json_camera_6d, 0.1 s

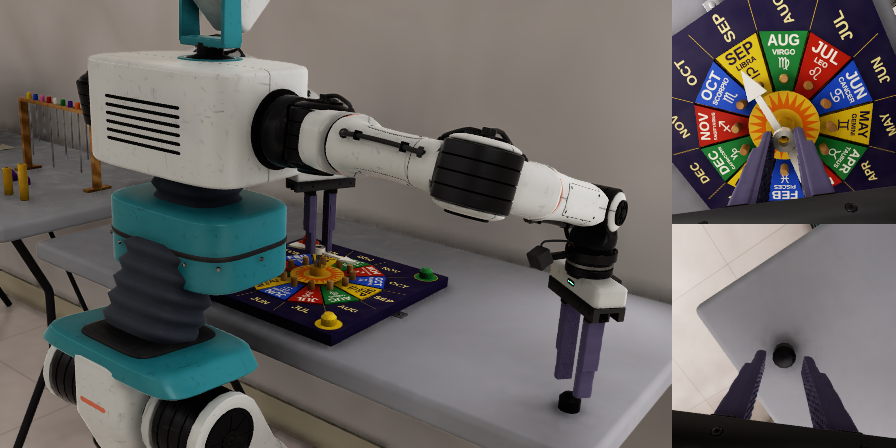R 343 225 1115, -4 96 29, -20 -29 94, 45. L -34 42 1522, -4 96 29, -87 11 -48, 25. Base. Camera 573, 4 -96 -29
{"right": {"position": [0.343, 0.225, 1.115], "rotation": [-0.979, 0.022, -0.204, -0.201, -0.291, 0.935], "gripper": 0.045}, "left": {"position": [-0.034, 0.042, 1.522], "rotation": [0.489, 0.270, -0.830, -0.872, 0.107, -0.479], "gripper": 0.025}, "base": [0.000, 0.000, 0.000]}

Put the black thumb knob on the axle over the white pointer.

{"right": {"position": [0.342, 0.240, 1.120], "rotation": [-0.979, 0.023, -0.204, -0.202, -0.291, 0.935], "gripper": 0.045}, "left": {"position": [-0.035, 0.048, 1.524], "rotation": [0.489, 0.271, -0.829, -0.871, 0.107, -0.479], "gripper": 0.000}, "base": [0.000, 0.000, 0.000]}
